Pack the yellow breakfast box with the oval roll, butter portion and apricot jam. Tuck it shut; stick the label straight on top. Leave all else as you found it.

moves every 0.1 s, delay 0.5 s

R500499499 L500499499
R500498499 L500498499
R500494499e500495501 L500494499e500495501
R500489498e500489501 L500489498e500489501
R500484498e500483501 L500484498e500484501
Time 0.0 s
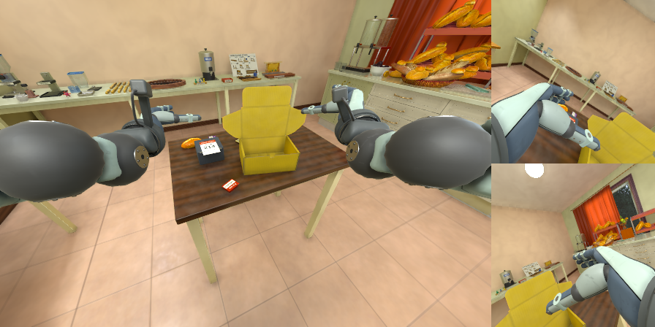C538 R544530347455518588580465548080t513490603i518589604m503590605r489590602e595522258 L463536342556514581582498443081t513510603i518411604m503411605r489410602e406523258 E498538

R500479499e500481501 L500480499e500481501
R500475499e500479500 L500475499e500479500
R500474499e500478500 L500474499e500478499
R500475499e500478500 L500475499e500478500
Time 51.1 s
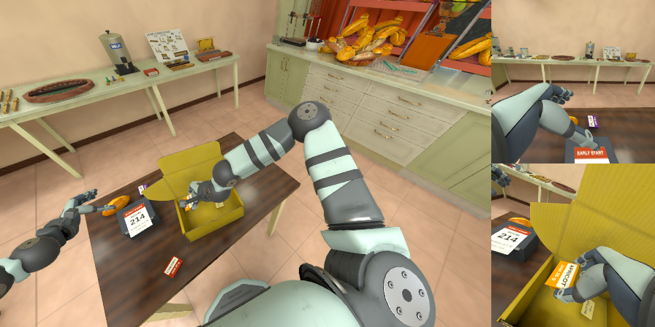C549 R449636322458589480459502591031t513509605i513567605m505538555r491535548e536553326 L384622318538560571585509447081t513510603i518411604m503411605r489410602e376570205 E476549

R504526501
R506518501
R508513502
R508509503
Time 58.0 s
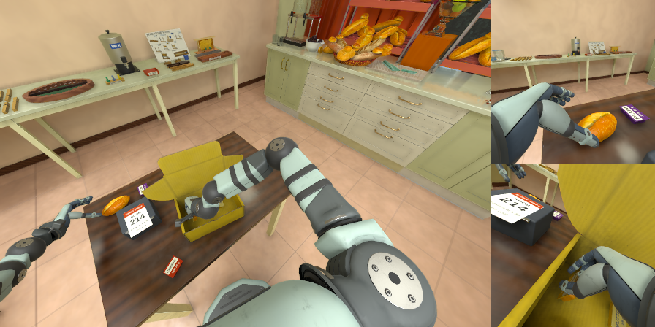C549 R443661322467593483454500589009t512524604i513555605m505537562r491534556e527579326 L351651326548563561571513431080t513507604i518414605m503414605r490414602e380587233 E476549

R511488505
R510484504
R508484503
R505489501
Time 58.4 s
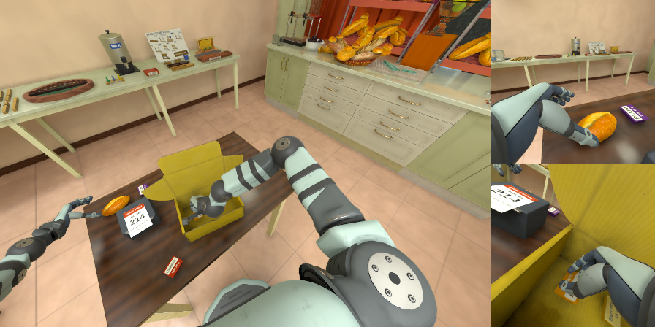C549 R448662324467593483454500589009t512524604i513555605m505537562r491534556e533578328 L351651326548563561571513431080t513507604i518414605m503414605r490414602e380587233 E476549

hold
hold
hold
hold
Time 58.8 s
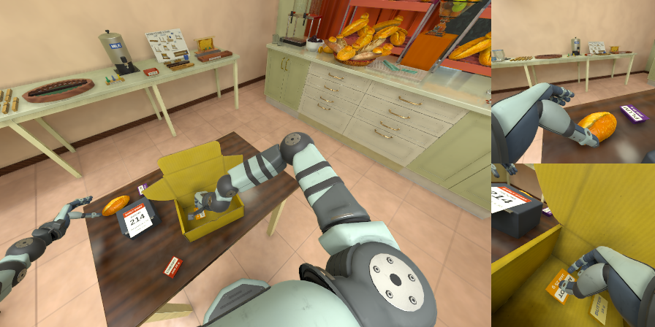C549 R452657326467593483454500589009t512524604i513555605m505537562r491534556e537575329 L351651326548563561571513431080t513507604i518414605m503414605r490414602e380587233 E476549

hold
hold
R502500499
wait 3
R505488499t500496500i500504500 L504503503
R509476499t500492500i500508500 L507507506
R514465500500501501500t500491500i500509500 L510511509
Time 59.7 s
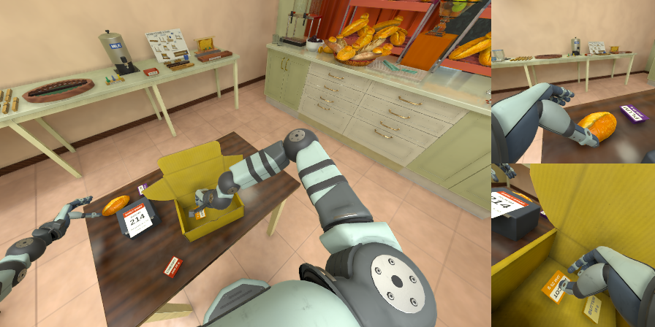C549 R453655327467593483454500589009t512524604i513555605m505537562r491534556e538574329 L351651326548563561571513431080t513507604i518414605m503414605r490414602e380587233 E476549

R519460502500502502500 L511513510500499500500
R529463507499505506500e540485499 L512514511
R539470513499508510500 L512514511
R545478519499510513500 L511512510500499501500
R546483522500511513500 L509509507
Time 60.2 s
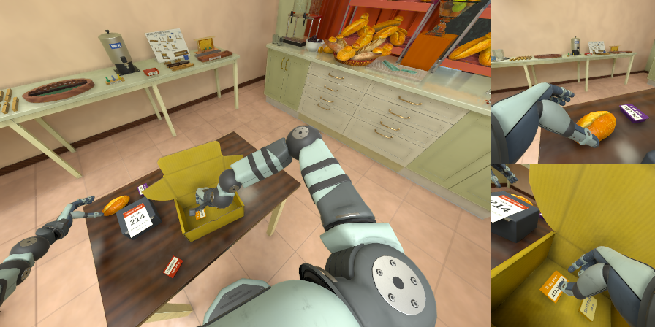C549 R454650327467593483454500589014t512521604i513558605m505537562r491534556e540570329 L352653328548563561571513431080t513507604i518414605m503414605r490414602e381589234 E476549

R545487524500512512500 L506507505
R545491525500512511500 L505507504
R544494527500512511500e554521471 L504507504
R543496530500513511500 L504507503
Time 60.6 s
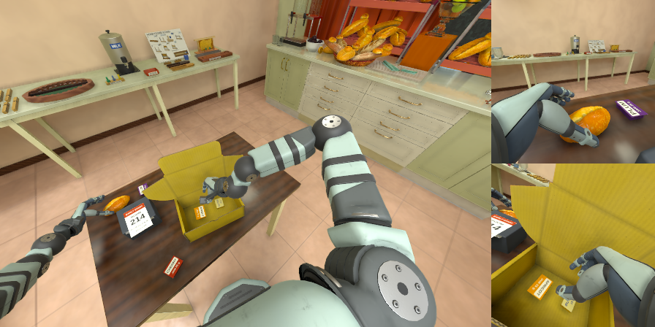C549 R466636330458590485461497592023t512514604i513564605m505537562r491534556e557563328 L356660333548563561572513431080t513507604i518414605m503414605r490414602e384594239 E476549

R541497532501513511500 L504506503
R539496533501514510500 L504506503
R535495532501514510500
R529494530502513510500 L501500500
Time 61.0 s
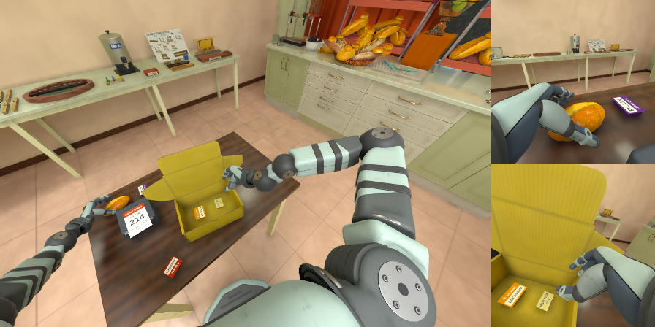C549 R486629342439579495480491598023t512514604i513564605m505537562r491534556e590571316 L358664336547563562572513432080t513507604i518414605m503414605r490414602e387600243 E476549

R523494524502511508500
R515495516501507505500
R507497508
R502499502500501501500
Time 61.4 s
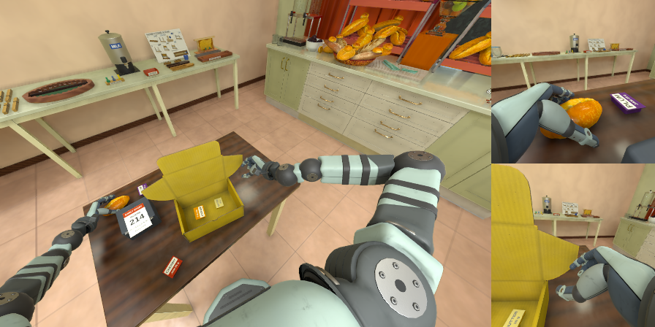C549 R500627354429570507499489599023t512514604i513564605m505537562r491534556e600574307 L359667337547563562572513432080t513507604i518414605m503414605r490414602e388602244 E476549

hold
hold
hold
hold
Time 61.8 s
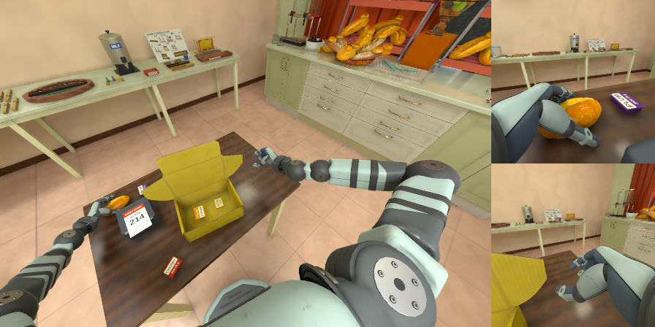C549 R510625365423561519515488598023t512514604i513564605m505537562r491534556e604576302 L359667338547563562572513432080t513507604i518414605m503414605r490414602e389603244 E476549

R499499499
hold
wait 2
Lt500496500i500502500m500503500r500503500
Lt500493500i500506500m500507500r500507500
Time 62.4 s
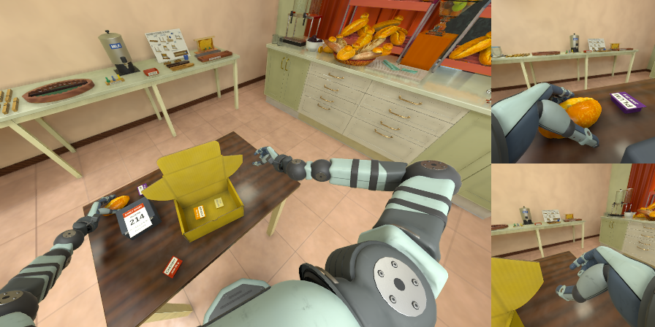C549 R510625366423561520516488598023t512514604i513564605m505537562r491534556e604576302 L359667338547563562572513432080t513507604i518414605m503414605r490414602e389603244 E476549

Lt500490500i500509500m500510500r500510500
Lt500490500i500510500m500511500r500511500
Lt500489500i500510500m500511500r500512500
Lt500495500i500510500m500510500r500511500
Lt500496500i500501500m500501500r500506500
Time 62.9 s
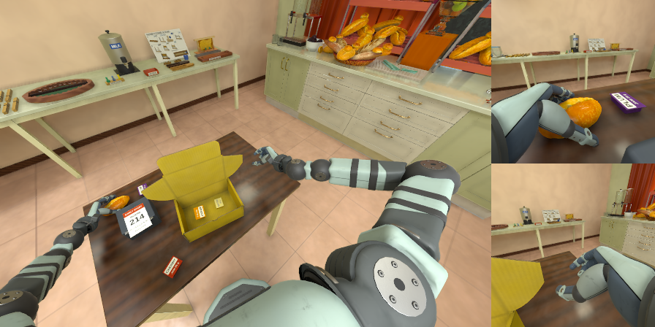C549 R510625366423561520516488598023t512514604i513564605m505537562r491534556e604576302 L359667338547563562572513432076t513505605i518416606m503416605r490415602e389603244 E476549

Lt500496500i500500499m500500499r499505500
L502501498500500499500t500495500i500499500r499505500
Li500501500m500501500
hold
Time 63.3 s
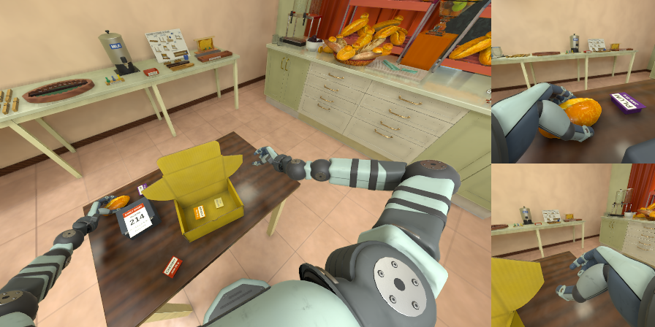C549 R510625366423561520516488598023t512514604i513564605m505537562r491534556e604576302 L359667338546563562572514432052t513493605i518428606m503429605r490427602e389603245 E476549

Li500502500m500502501
Lm500502500
Lt500497500
Li500502500r499505500
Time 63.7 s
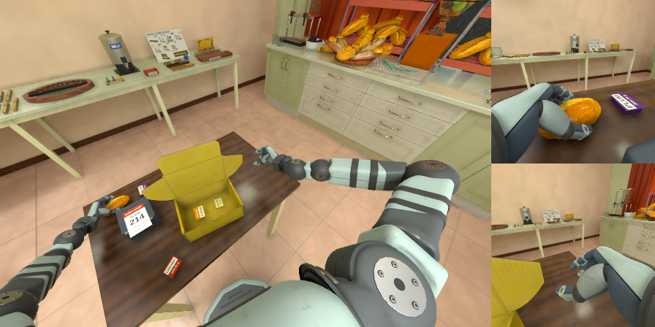C549 R510625366423561520516488598023t512514604i513564605m505537562r491534556e604576302 L359667338546563562572514432048t513490605i518429605m503429605r490430602e389603244 E476549

hold
Lm500502500
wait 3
Lt500497500i500502500
hold
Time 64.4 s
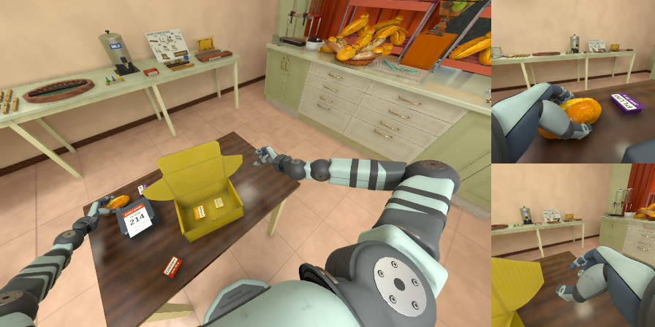C549 R510625366423561520516488598023t512514604i513564605m505537562r491534556e604576303 L359666338546563562572514432046t513489605i518430605m503431605r490431602e389603244 E476549

Lr499505500
hold
hold
hold
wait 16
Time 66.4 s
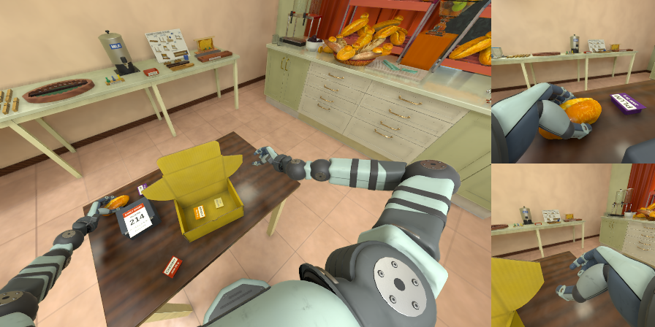C549 R510625366423561520516488598023t512514604i513564605m505537562r491534556e604576303 L359666338546563562572514432045t512489605i518431605m503431605r490432602e389603244 E476549

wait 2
L500490498
L499478496
L498467495500499499500
L501463492500499497500
L511463486500499492500
L521465481500499488500
L529467476498500488500e487470461
L534470473495502490500e490473461
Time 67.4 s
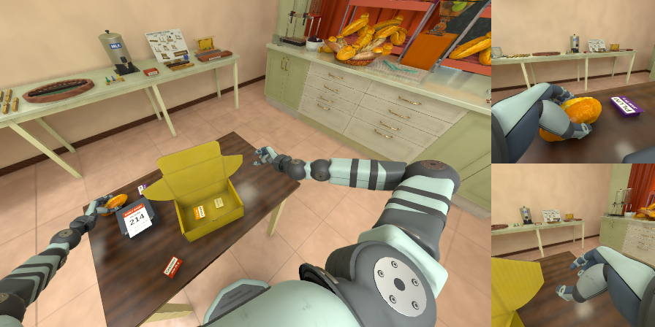C549 R510625366423561520516488598023t512514604i513564605m505537562r491534556e604576302 L359663337547563562572513432045t512489605i518431605m503431605r489435602e386597243 E476549

L539472472493504494500
L542475473492506496500
L543478474492507498500
L545479476491507500500
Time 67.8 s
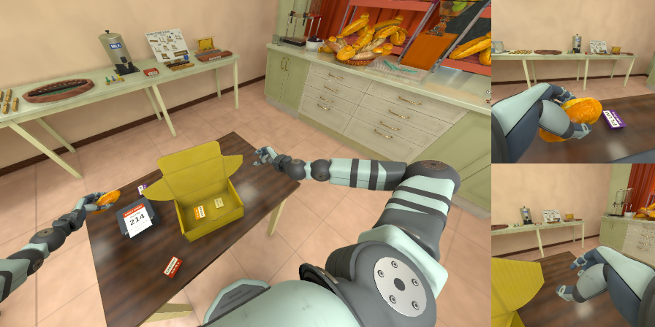C549 R510625366423561520516488598023t512514604i513564605m505537562r491534556e604576302 L363647332552558563574506433045t512489605i518431605m503431605r489435602e378581232 E476549

L548482478491507501500
L550484481491508501500
L551487484491508502500
L552489488491508504500
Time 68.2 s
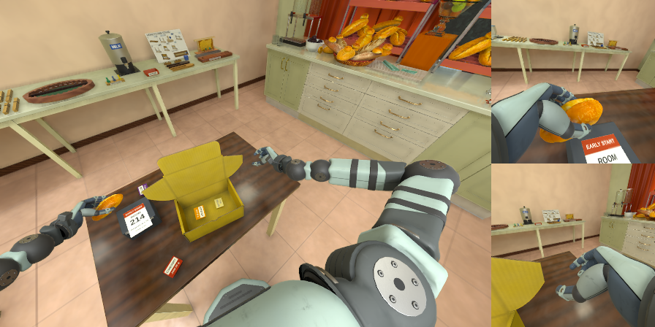C549 R510625366423561520516488598023t512514604i513564605m505537562r491534556e604576303 L379636320560558555571492430045t512489605i518431605m503431605r489436602e376571216 E476549

L555493493491508504500
L557496497492508504500e505477537
L557499502493508505500e509474547
L557501507494507505500e515473557
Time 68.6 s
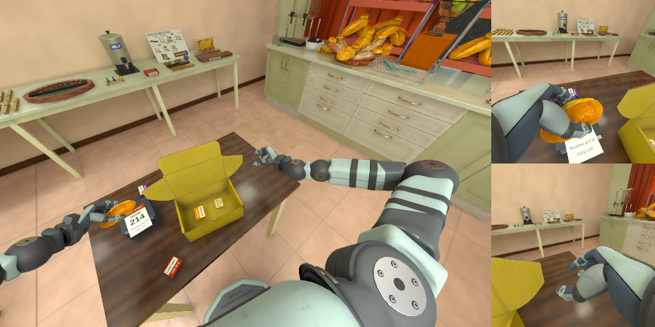C549 R510625366423561520516488598023t512514604i513564605m505537562r491534556e604576303 L399629310564565541564484425045t512489605i518431605m503431605r489436602e376566207 E476549

L556504512495507505500e523474564
L555507515495506505500e531480567
L552510519496505505500
L550512522498504504500
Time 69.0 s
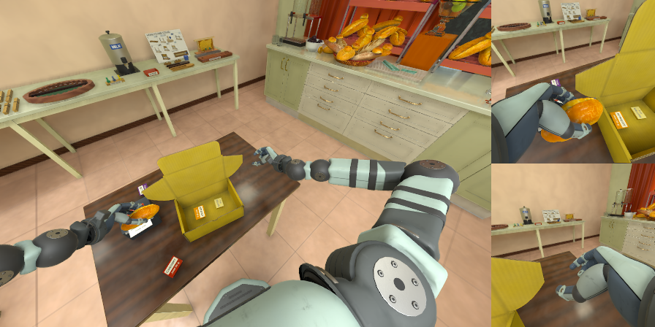C549 R510625366423561520516488598023t512514604i513564605m505537562r491534556e604576303 L421626306563573525556478420045t513489605i518431605m503431605r489435602e377558215 E476549

L545516522499504504500
L537522520500503503500
L525529515500502502500
L514535509
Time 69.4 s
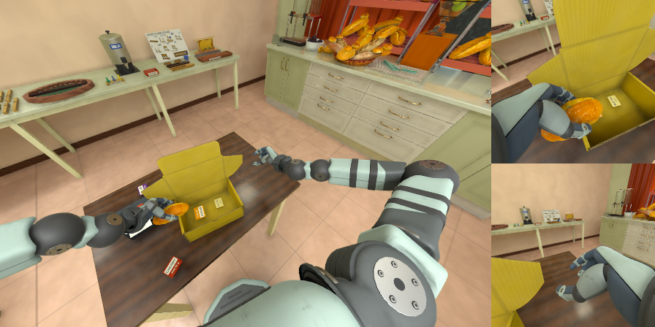C549 R510625366423561520516488598023t512514604i513564605m505537562r491534556e604576303 L444628309559580513550476417045t513489605i518431605m503431605r489435602e387547241 E476549

L508538505
L507539504
L506535504e507532513
L505529503
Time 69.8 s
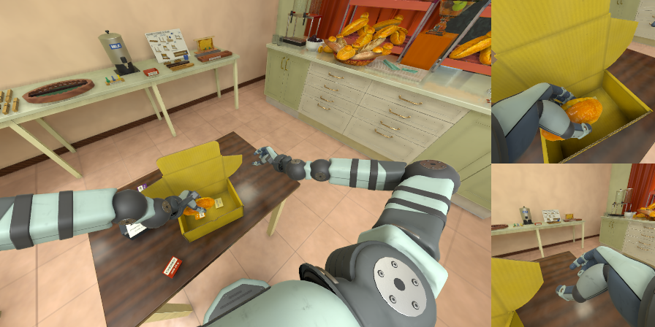C549 R510625366423561520516488598023t512514604i513564605m505537562r491534556e603576302 L462635318554584507547477415045t513489605i518431605m503431605r489435602e403547264 E476549

L503522502
L501515500
L500512499
L501511499
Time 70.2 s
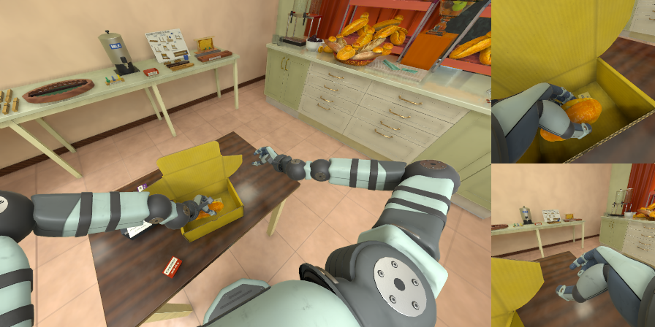C549 R510625366423561520516488598023t512514604i513564605m505537562r491534556e604576302 L468653322554584507547477415045t513489605i518431605m503431605r489435602e410562274 E476549

L501507500
Lt500496500
L500502498500500500500t500496499i500501500m500502500
hold
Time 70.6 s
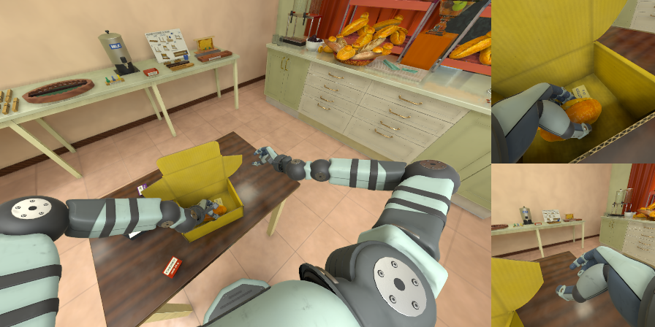C549 R510625366423561520516488598023t512514604i513564605m505537562r491534556e604576302 L469662323554584507547477415045t513489605i518431605m503431605r489435602e411568275 E476549

Lr500501500
Lt500496500i500501500m500502500
hold
Li500502500r500501500
